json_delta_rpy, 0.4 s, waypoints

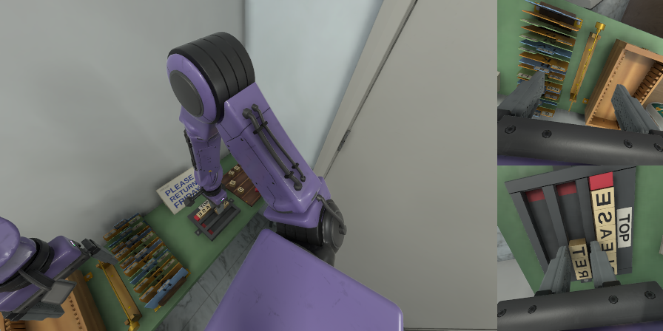R 384 -292 34, 0 0 -100, 99 -13 0, 30. L 420 59 212, 0 0 -100, 0 100 0, 94. Base. Head -58 46. Camera 93 -68 633, 37 -59 -72, -85 -53 0

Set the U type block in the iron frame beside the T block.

{"right": {"position": {"x": 51.7, "y": -141.7, "z": 21.3}, "rotation": {"roll": -0.2, "pitch": 0.0, "yaw": 11.7}}, "left": {"position": {"x": -0.1, "y": -0.1, "z": 0.0}}, "base": {"forward": 0.1, "left": 0.0, "turn_left": 0.0}}
